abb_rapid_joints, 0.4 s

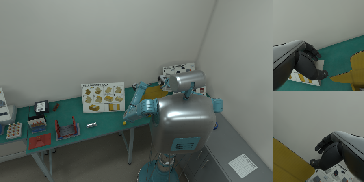R joints 51 11 -61 101 -1 -74 55, 546 27 337, 45 11 -89, 86 21 46, 30, tips 15 24 124, 21 69 125, 4 69 125. L joints 24 21 -21 112 1 -92 61, 513 243 258, 20 -16 -97, -81 -58 -7, 44, tips 15 -17 124, 21 -76 125, 4 -76 126. Torso joints 506. Base. Camera -797 455 1472, 73 -11 -68, -9 -99 6
T_ROB_R: MoveAbsJ [51.1,11.2,-60.8,100.9,-1.0,-73.7,54.8], vmax, fine, tool0;
T_ROB_R: g_MoveTo 30.2;
T_ROB_R: Set_thumb [15.2,23.9,123.8];
T_ROB_R: Set_index [20.9,68.9,125.1];
T_ROB_R: Set_middle [4.2,69.4,124.9];
T_ROB_L: MoveAbsJ [24.1,21.4,-20.8,111.6,0.6,-91.9,61.0], vmax, fine, tool0;
T_ROB_L: g_MoveTo 43.8;
T_ROB_L: Set_thumb [15.2,-17.4,124.3];
T_ROB_L: Set_index [21.1,-76.3,125.1];
T_ROB_L: Set_middle [4.2,-76.1,125.6];
Set_torso [506.1];
Set_base [0.0,0.0,0.0];

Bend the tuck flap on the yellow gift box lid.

T_ROB_R: MoveAbsJ [50.3,10.7,-61.4,99.1,-2.1,-71.1,55.2], vmax, fine, tool0;
T_ROB_R: g_MoveTo 30.9;
T_ROB_R: Set_thumb [15.3,23.7,123.9];
T_ROB_R: Set_index [20.9,69.0,125.1];
T_ROB_L: MoveAbsJ [23.6,17.5,-21.9,106.2,-4.4,-90.9,66.3], vmax, fine, tool0;
T_ROB_L: g_MoveTo 44.4;
T_ROB_L: Set_thumb [15.3,-16.9,124.5];
T_ROB_L: Set_index [21.1,-75.7,125.3];
T_ROB_L: Set_middle [3.4,-76.9,125.1];
